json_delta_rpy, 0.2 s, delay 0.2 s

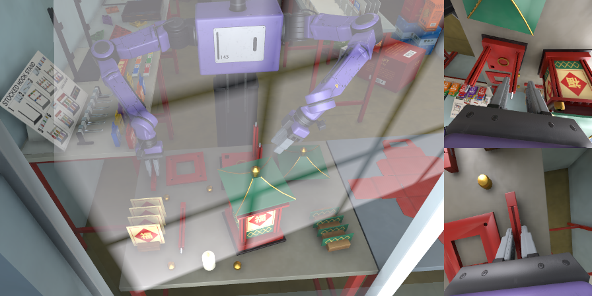R 481 -358 28, 26 2 -97, 5 -100 0, 17. L 543 96 196, 0 -56 -83, 100 1 0, 36. Base. Camera 1348 -94 971, -72 0 -69, 4 100 -4

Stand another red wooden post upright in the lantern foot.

{"right": {"position": {"x": -4.1, "y": 29.0, "z": 12.0}, "rotation": {"roll": 9.5, "pitch": 2.9, "yaw": -8.0}, "grip": 0.00}, "left": {"position": {"x": 23.7, "y": 16.5, "z": -6.2}, "rotation": {"roll": 10.5, "pitch": 0.2, "yaw": -0.1}}}
